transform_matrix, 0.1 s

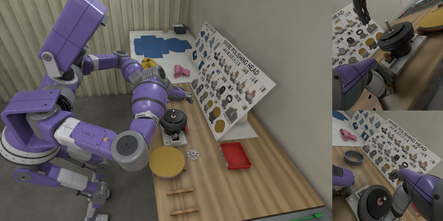R 532 -52 160, 0 0 -100, 94 34 0, 96, tips 15 -34 108, 21 128 109, 4 128 110, -12 129 106. L 475 79 17, -1 1 -100, -94 35 1, 11, tips 15 -33 125, 24 -59 125, 6 -59 125, -10 -42 58. Base. Camera 369 -699 703, 15 75 -65, 98 -17 3
right matrix: -0.341 0.940 0.001 0.532 0.940 0.341 0.000 -0.052 -0.001 0.001 -1.000 0.160; gripper: 0.096; thumb: 0.015 -0.034 0.108; index: 0.021 0.128 0.109; middle: 0.004 0.128 0.110; ring: -0.012 0.129 0.106
left matrix: -0.350 -0.937 -0.005 0.475 -0.937 0.350 0.005 0.079 -0.003 0.007 -1.000 0.017; gripper: 0.011; thumb: 0.015 -0.033 0.125; index: 0.024 -0.059 0.125; middle: 0.006 -0.059 0.125; ring: -0.010 -0.042 0.058
base: 0.000 0.000 0.000

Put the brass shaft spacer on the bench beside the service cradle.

right matrix: -0.337 0.941 0.002 0.532 0.941 0.337 0.000 -0.052 -0.001 0.002 -1.000 0.132; index: 0.021 0.129 0.109; middle: 0.004 0.129 0.110
left matrix: -0.350 -0.937 -0.006 0.475 -0.937 0.350 0.006 0.079 -0.003 0.007 -1.000 0.017; gripper: 0.013; thumb: 0.015 -0.032 0.125; index: 0.024 -0.060 0.125; middle: 0.006 -0.061 0.125; ring: -0.010 -0.041 0.058
